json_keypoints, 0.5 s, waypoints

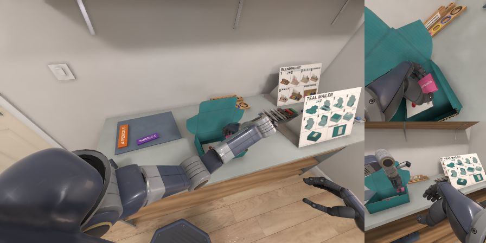R 427 -306 142, 22 77 -60, 94 0 35, 52, tips 15 13 125, 21 80 126, 4 80 126, -13 81 122, -27 83 109. L 608 -31 84, -1 0 -100, -76 -65 1, 47, tips 14 -15 124, 21 -76 125, 4 -77 125, -13 -77 122, -27 -73 109. Base. Head 26 44. Camera 107 34 618, 65 32 -69, 44 -90 0
{"right": {"points": [400.4, -397.6, 214.2, 393.6, -305.6, 129.4, 460.8, -305.8, 154.2], "thumb": [14.8, 13.3, 124.5], "index": [21.3, 79.9, 125.7], "middle": [3.8, 80.0, 125.7], "ring": [-12.5, 80.9, 121.6], "little": [-27.1, 83.0, 109.1]}, "left": {"points": [609.1, -31.3, 204.4, 582.7, -53.0, 84.6, 633.6, -9.4, 84.2], "thumb": [14.4, -14.6, 124.2], "index": [20.7, -76.4, 125.2], "middle": [4.3, -76.8, 125.3], "ring": [-12.6, -77.0, 121.6], "little": [-27.4, -72.7, 109.1]}, "base": [0.0, 0.0, 0.000], "head": [0.455, 0.766]}

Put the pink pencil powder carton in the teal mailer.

{"right": {"points": [400.8, -397.3, 214.2, 394.0, -305.4, 129.4, 461.2, -305.5, 154.1], "thumb": [14.9, 13.9, 124.5], "index": [21.3, 79.2, 125.7], "middle": [3.9, 79.2, 125.7], "ring": [-12.5, 81.1, 121.6], "little": [-27.0, 83.0, 109.1]}, "left": {"points": [611.7, -26.9, 139.0, 591.0, -43.6, 19.1, 630.7, -10.1, 18.8], "thumb": [14.9, -23.6, 123.2], "index": [20.7, -70.9, 124.8], "middle": [4.3, -74.3, 124.8], "ring": [-12.6, -76.0, 121.6], "little": [-27.5, -72.5, 109.1]}}
